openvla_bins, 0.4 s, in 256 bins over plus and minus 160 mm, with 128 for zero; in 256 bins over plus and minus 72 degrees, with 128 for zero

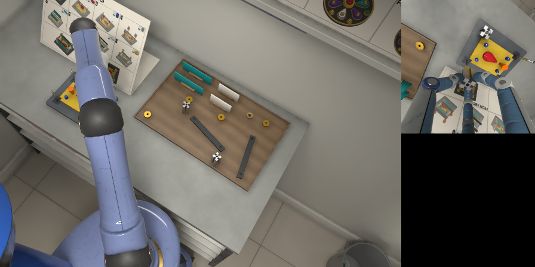R -332 -177 1240, -8 38 92, -85 -52 14, 23, tips 0 -19 146, 17 10 146, -17 10 146. Base. Camera 2079, 7 -40 -91

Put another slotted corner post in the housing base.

129 132 135 132 127 129 14 128 128 128 128 128 128 128 128 128 128 128 128
